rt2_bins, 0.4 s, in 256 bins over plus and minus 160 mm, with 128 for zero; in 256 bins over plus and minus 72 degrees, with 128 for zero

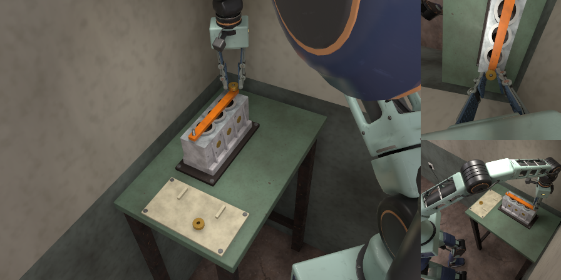R 673 108 980, 0 0 -100, 30 95 0, 28. Base. Camera -188 311 1643, 70 -9 -71, -23 -97 -10

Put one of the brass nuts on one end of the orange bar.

0 128 128 128 128 128 43 228 128 128 128
